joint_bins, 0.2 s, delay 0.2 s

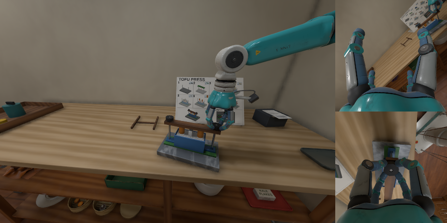R joints 51 83 -67 120 -99 73 141, 360 -381 151, 0 -1 -100, 3 100 -1, 28, tips 0 -21 123, 20 0 123, 0 21 122, -20 0 123. L joints -8 37 35 134 -70 66 -122, 342 318 389, 59 -80 -7, -80 -59 5, 126, tips 0 73 123, 73 0 123, 0 -73 123, -73 0 123. Torso joints 611. Base. Head -31 24. Camera 154 -48 360, 78 -47 -41, -52 -85 0

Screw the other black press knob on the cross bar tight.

128 128 128 127 128 128 133 27 128 129 128 128 128 128 128 127 127 129 128 127 128 128 128 128 128 128 128 255 128 128 128 128 128 128 128 128 128 128 128 128 128 128 128 128 128 128
